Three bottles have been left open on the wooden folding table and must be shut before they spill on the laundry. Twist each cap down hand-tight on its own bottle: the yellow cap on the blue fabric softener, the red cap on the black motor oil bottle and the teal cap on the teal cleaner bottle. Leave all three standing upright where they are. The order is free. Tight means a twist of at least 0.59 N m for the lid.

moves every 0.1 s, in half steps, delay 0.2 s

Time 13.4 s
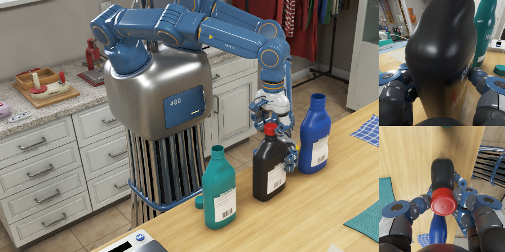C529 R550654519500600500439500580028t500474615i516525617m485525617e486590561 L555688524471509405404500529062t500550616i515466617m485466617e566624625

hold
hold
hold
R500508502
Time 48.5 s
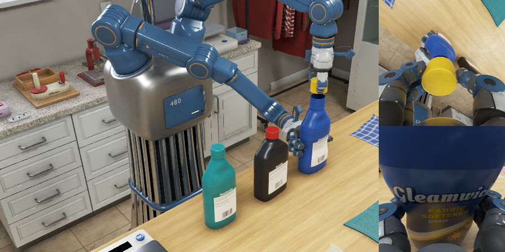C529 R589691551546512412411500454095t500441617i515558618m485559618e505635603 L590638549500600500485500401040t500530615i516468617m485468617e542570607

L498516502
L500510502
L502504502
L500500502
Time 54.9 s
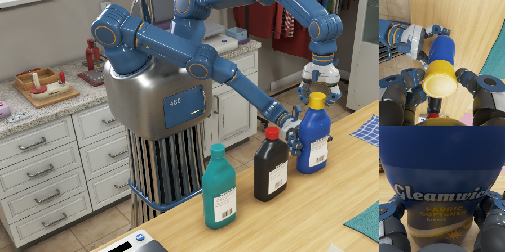C529 R589691551544512411411500455099t500438616i514560617m484561617e505635604 L591650549500600500573500432041t500532616i505464617m473472615e559579618

Rt500495500i501507501m500505501 Lt500508500i506496501m506491502
Rt500497500m500505501 Li507498501m507492502
Ri501502500m500501500 Lt500503500i507501501m507495502
R498500502t500497500i500502500m500503500 L498496502t500503500i504499500m506495501
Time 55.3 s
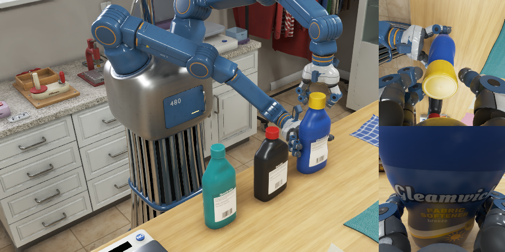C529 R589691551546512412411500454111t500433616i515567617m484567618e505634603 L591650549500600500573500431054t500539616i510461617m478465616e559579618

R493498513502500500500i500503500m500503500 L497482504t500507500i503494500m504491501
R486496528504500503500 L497464505t500508500i501493500m502491500
R476494544505500503500t500497499 L494444507i501494500m501493500
R468492555507500504500 L492430511
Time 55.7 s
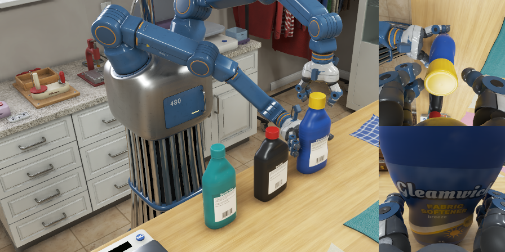C529 R588690554546514412411500453114t500430616i515570617m484570617e507629602 L591646550500600500573500431064t500544616i515457618m484458618e559577619

R465490558507500504500 L492426511
R465492560509502504500 L494428509
R465494558509502504500 L494440507
R468492557507500506500 L495456505
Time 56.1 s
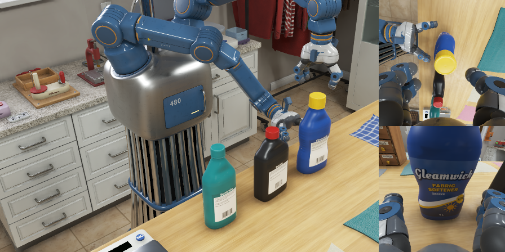C529 R580689568545521414411500454114t500428615i515570617m484570618e510617602 L589629552500600500573500431071t500548616i515454618m484454617e557569622

R474494548505500505500 L497476504
R481496533505502503500
R490498516
R497500505
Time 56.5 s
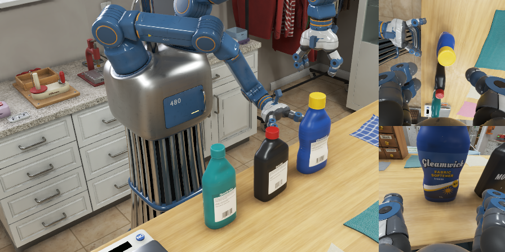C529 R575687576545526415412500453114t500428615i515570617m484570618e511610603 L589625552500600500573500431071t500548616i515454618m484454617e556566623

hold
hold
hold
hold
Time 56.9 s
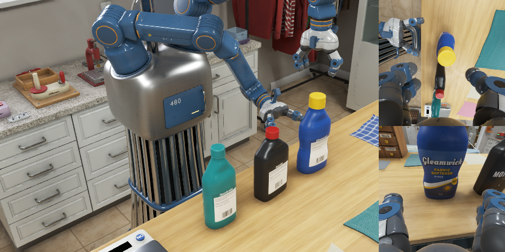C529 R574688577545526414411500454114t500428615i515570617m484570618e511610603 L589625552500600500573500431071t500548616i515454618m484454617e556566623

L500500500
hold
hold
L500500502
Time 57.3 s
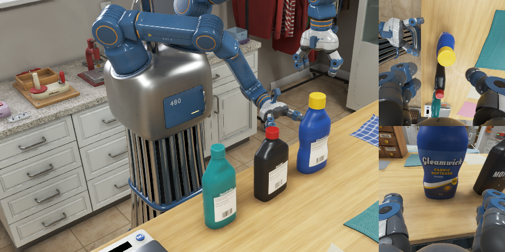C529 R574688577545526414411500454114t500428615i515570617m484570618e511610603 L589625552500600500573500431071t500548616i515454618m484454617e556566623

hold
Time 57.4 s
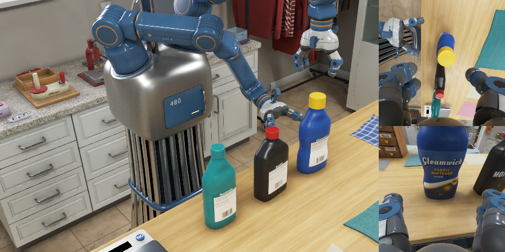C529 R574688577545526414411500454114t500428615i515570617m484570618e511610603 L589625552500600500573500431071t500548616i515454618m484454617e556566622

hold
hold
hold
hold
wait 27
done
